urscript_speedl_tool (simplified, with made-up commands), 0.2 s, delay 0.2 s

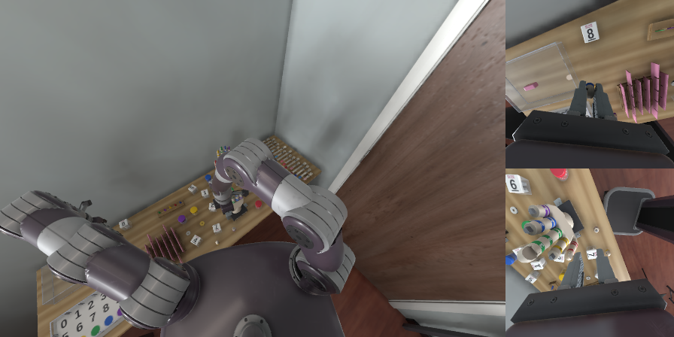R -114 734 322, 0 100 0, 39 0 -92, 26. L -659 776 230, -1 100 0, 99 2 17, 16. Base. Camera 941, 0 79 61, 100 0 0

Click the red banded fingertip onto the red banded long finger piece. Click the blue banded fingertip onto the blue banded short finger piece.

right: speedl(in_tool([0.215, 0.033, 0.083, -0.02, 0.03, 1.50]), a=5)
right: rq_move(183)
left: speedl(in_tool([0.081, 0.146, -0.187, 0.01, -0.01, 1.47]), a=5)
left: rq_move(255)
set_base([0.000, 0.000, 0.00])
